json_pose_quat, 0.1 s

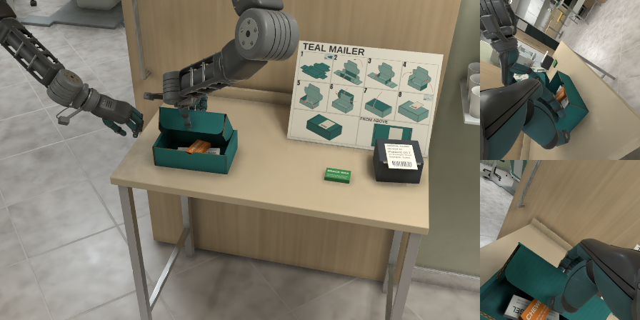R 69 -118 942, 18 2 -98, 97 18 19, 41, tips 15 18 125, 21 75 126, 4 74 125, -13 75 122. L -16 40 908, 43 -6 -90, -16 98 -14, 21, tips 15 -29 124, 21 -65 125, 4 -65 125, -12 -66 121. Base. Camera -1163 -775 1807, 75 31 -59, 38 -93 -1
{"right": {"position": [0.069, -0.118, 0.942], "rotation": [0.064, 0.638, 0.764, 0.068], "gripper": 0.041, "thumb": [0.015, 0.018, 0.125], "index": [0.021, 0.075, 0.126], "middle": [0.004, 0.074, 0.125], "ring": [-0.013, 0.075, 0.122]}, "left": {"position": [-0.016, 0.040, 0.908], "rotation": [0.217, -0.092, 0.970, -0.053], "gripper": 0.021, "thumb": [0.015, -0.029, 0.124], "index": [0.021, -0.065, 0.125], "middle": [0.004, -0.065, 0.125], "ring": [-0.012, -0.066, 0.121]}, "base": [0.000, 0.000, 0.000]}

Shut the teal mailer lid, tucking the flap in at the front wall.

{"right": {"position": [0.062, -0.120, 0.930], "rotation": [0.091, 0.635, 0.760, 0.099], "gripper": 0.039, "thumb": [0.015, 0.020, 0.125], "index": [0.022, 0.074, 0.126]}, "left": {"index": [0.022, -0.065, 0.125], "middle": [0.004, -0.066, 0.125]}}
